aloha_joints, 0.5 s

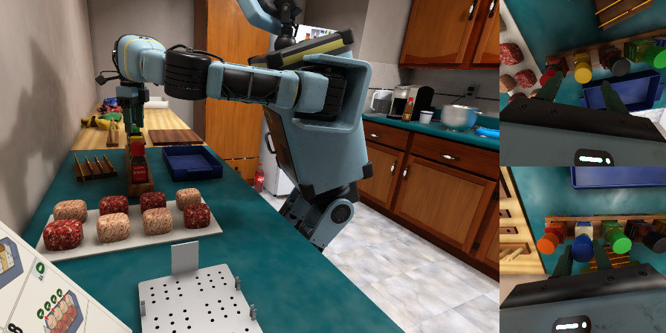R joints 112 28 -82 72 87 -99 -163, 600 -202 183, 1 -2 -100, -44 90 -2, 36. L joints 115 10 -84 71 92 -97 -130, 552 28 192, 0 0 -100, -20 -98 1, 72. Torso joints 451. Base. Camera 355 932 378, -18 -93 -32, -98 17 7
[2.003, 0.180, -1.468, 1.247, 1.597, -1.695, -2.273, 0.66, 1.957, 0.497, -1.427, 1.255, 1.513, -1.721, -2.842, 0.33, 0.451, 0.000, 0.000, 0.000]

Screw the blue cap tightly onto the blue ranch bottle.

[2.003, 0.180, -1.468, 1.247, 1.597, -1.695, -2.273, 0.66, 1.917, 0.478, -1.436, 1.227, 1.484, -1.681, -2.853, 0.28, 0.451, 0.000, 0.000, 0.000]
